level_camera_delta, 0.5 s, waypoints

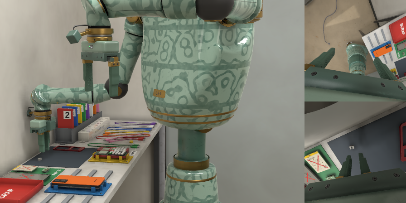R -427 453 1652, 0 100 0, 34 0 94, 21. L -131 143 1082, 0 100 0, -61 0 79, 110. Base. Camera 503, 0 16 99, 100 0 0

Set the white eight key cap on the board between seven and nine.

R483517500500501501500 L501500500 B500500500
